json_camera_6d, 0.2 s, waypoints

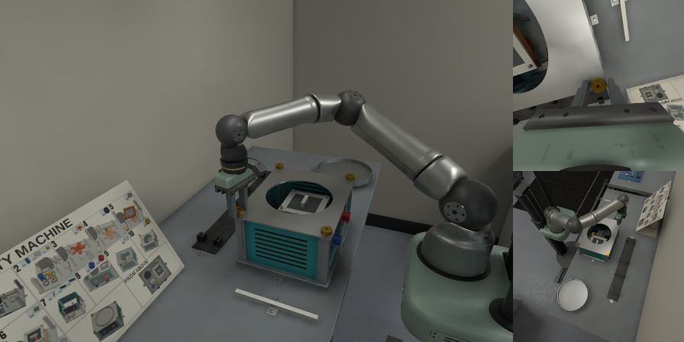R -49 103 880, 5 90 44, -61 38 -70, 34. Base. Camera 671, -5 -89 -44
{"arm": {"position": [-0.049, 0.103, 0.880], "rotation": [0.794, 0.233, -0.562, -0.607, 0.377, -0.700], "gripper": 0.034}, "base": [0.000, 0.000, 0.000]}

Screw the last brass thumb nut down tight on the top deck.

{"arm": {"position": [-0.049, 0.104, 0.880], "rotation": [0.919, 0.132, -0.371, -0.390, 0.424, -0.817], "gripper": 0.000}, "base": [0.000, 0.001, 0.000]}
